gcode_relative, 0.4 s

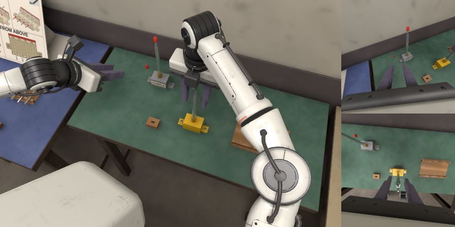R 559 -46 167, 0 0 -100, -12 -99 0, 45. L 586 215 173, 67 -22 -71, -31 -95 0, 32. Camera 174 -123 797, 45 18 -87, 31 -95 -4

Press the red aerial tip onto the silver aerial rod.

T1 G91 G1 X-1.6 Y0.3 Z21.0
